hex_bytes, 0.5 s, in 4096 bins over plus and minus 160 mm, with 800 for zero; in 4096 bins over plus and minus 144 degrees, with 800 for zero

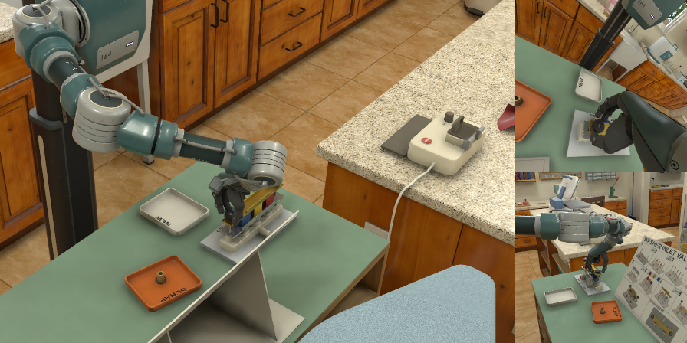R -1 1082 1309, 1 100 1, -53 -1 85, 29, tips 15 25 125, 24 69 126, 6 69 125, -10 41 66, -22 39 59. Base. Camera 2045, 3 59 80, 100 -5 0

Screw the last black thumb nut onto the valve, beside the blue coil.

80280380C7FE800655F187F98567EC8017B38018007B47FF800800800800800800800800800
